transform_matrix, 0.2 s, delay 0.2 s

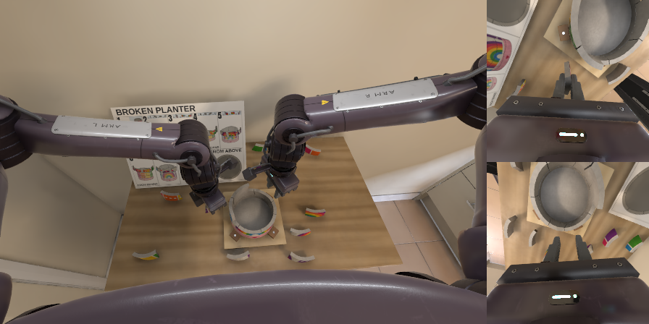R 404 -120 143, 0 0 -100, 92 40 0, 30. L 382 66 109, 0 -3 -100, -85 -52 2, 10. Base. Camera 129 -5 701, 56 -5 -82, -8 -100 0
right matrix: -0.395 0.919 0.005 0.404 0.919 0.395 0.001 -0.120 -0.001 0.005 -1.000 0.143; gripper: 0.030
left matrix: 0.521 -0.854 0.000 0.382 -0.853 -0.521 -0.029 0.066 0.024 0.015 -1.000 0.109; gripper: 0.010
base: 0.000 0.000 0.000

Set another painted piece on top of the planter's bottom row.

right matrix: -0.125 0.992 0.004 0.379 0.992 0.125 -0.004 -0.226 -0.004 0.003 -1.000 0.142
left matrix: 0.945 -0.328 -0.001 0.478 -0.328 -0.945 0.000 -0.024 -0.001 0.000 -1.000 0.110; gripper: 0.000
